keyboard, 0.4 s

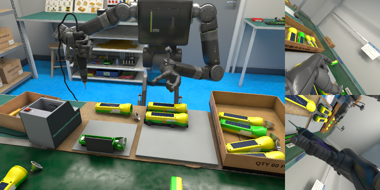R -237 265 758, 7 5 -100, 99 11 7, 9, tips 124 10 29, 20 36 83, 5 31 82, -14 35 81, -26 34 82. L 94 406 801, -61 5 -79, -79 -1 61, 55, tips 15 1 124, 15 -94 126, 6 -44 74, -10 -40 66, -21 -39 59. Camera 1322, 0 50 87, 100 -1 0

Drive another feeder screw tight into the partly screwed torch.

R> a66 f12 s45 e3 z13 thumb -4 -11 14 L> f1 s1
